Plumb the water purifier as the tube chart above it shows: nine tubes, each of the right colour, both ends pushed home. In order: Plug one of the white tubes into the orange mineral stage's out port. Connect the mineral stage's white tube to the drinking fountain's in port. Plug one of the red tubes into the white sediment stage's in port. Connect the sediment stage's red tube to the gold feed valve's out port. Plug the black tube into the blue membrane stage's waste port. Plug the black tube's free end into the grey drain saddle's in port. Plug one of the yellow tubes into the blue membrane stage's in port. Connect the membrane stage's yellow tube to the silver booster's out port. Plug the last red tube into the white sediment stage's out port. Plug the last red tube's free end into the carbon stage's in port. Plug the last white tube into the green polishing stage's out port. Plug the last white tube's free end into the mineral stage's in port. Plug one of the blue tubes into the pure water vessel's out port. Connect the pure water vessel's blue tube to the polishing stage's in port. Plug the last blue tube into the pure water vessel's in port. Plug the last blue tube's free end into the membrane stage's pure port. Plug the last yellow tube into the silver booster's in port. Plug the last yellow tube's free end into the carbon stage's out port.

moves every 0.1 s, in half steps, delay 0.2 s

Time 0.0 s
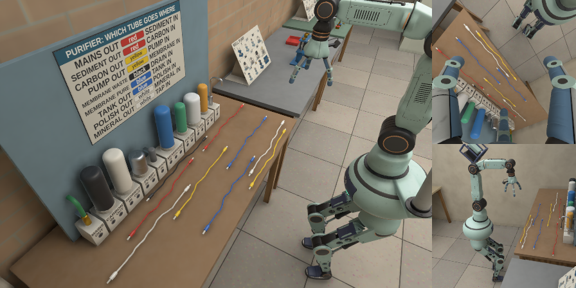C543 R589628489500600500487500401142t500418647i571541647m429541647e664573444

hold
R500506500
R500522500e500520500
R500538500e498538500
R502546500e498546500
R502540500e500542498
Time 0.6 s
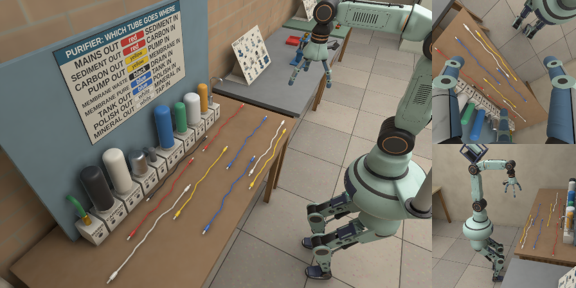C543 R589632489501600500487500401142t500418647i571541647m429541647e664574444

R498536500e500540498
R498522500e498532500
hold
hold
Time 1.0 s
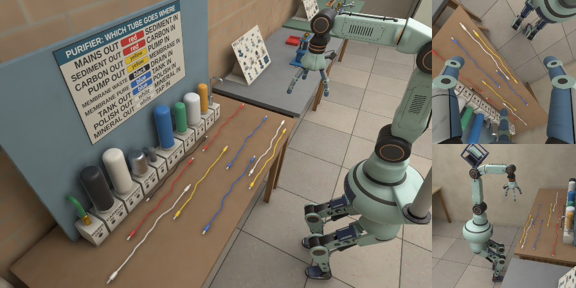C543 R589641489500600500487500401142t500418647i571541647m429541647e663585444

hold
hold
hold
B501501499
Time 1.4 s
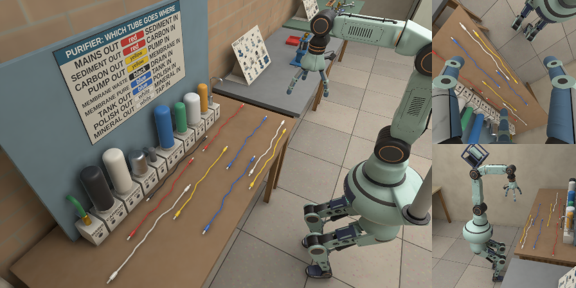C543 R589641489500600500487500401142t500418647i571541647m429541647e663585444

B503504497
B506508493
B510513489
B513517486
B516521482
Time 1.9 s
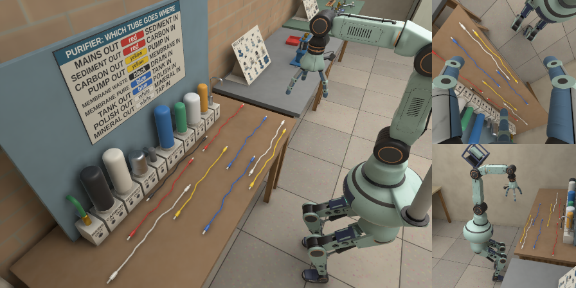C543 R588641488500600500485500401142t500418647i571541647m429541647e662585442

B519524479
B521528476
B523530475
B526532472
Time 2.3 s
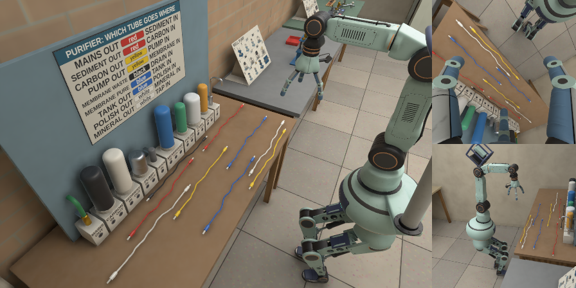C543 R581641484500600500479500402142t500418647i571541647m429541647e651585432

B528534470
B528536469
B529537469
B529537469
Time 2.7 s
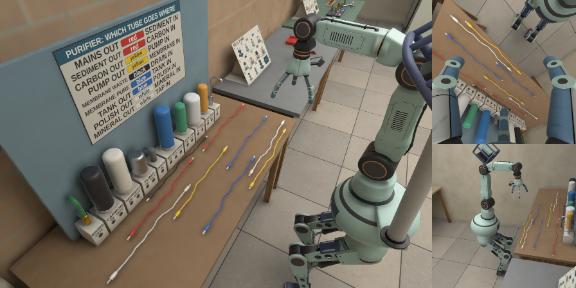C543 R570641478500600500470500405142t500418647i571541647m429541647e636585420

B529537468
B528536469
B528535469
B527533471
